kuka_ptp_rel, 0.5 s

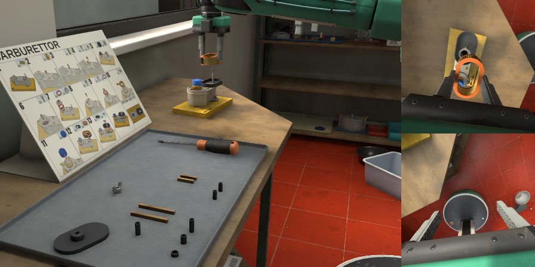R joints 103 37 -85 115 -76 97 -101, 487 -118 258, 0 0 -100, 0 -100 0, 110. L joints 96 15 -95 64 97 -90 -31, 723 71 174, -1 0 -100, -98 -19 1, 48. Torso joints 563. Base. Camera -62 1171 404, 56 -75 -34, -80 -60 1

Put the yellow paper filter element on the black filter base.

R: PTP_REL {A1 0.10, A2 0.04, A3 0.08, A4 0.04, A5 0.12, A6 0.07, A7 0.04}
L: PTP_REL {A1 -3.84, A2 -5.69, A3 -1.51, A4 -7.70, A5 -1.30, A6 3.47, A7 -3.78}
L: GRIP(38.3)
SET_torso({t1 -1.0})
